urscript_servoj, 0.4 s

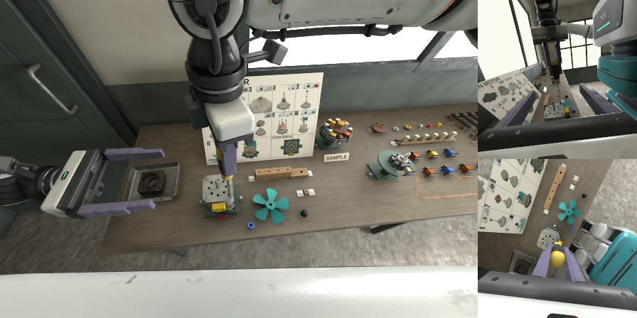R joints 110 11 -91 104 -70 88 -18, 345 21 1060, -1 0 -100, -94 -35 1, 29. L joints 53 89 -86 116 0 57 -123, 328 177 1038, 9 -99 -6, -100 -9 0, 113. Torso joints 392. Base. Head -1 54. Camera 143 -1 1352, 59 -1 -81, -2 -100 0
servoj([1.9152, 0.1877, -1.5841, 1.8068, -1.2240, 1.5414, -0.3181]) # right
rq_move(198) # right
servoj([0.9310, 1.5537, -1.5012, 2.0196, 0.0000, 0.9975, -2.1381]) # left
rq_move(31) # left
set_torso([0.392])
set_base([0.000, 0.000, 0.0000])
set_head([-0.0171, 0.9417])

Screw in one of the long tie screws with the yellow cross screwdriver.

servoj([1.8268, 0.1845, -1.5008, 1.8046, -1.2907, 1.6207, -1.2521]) # right
rq_move(255) # right
servoj([0.9288, 1.5513, -1.5032, 2.0167, 0.0006, 0.9982, -2.1426]) # left
set_torso([0.394])
set_base([0.000, 0.000, -0.0004])
set_head([-0.0169, 0.9406])
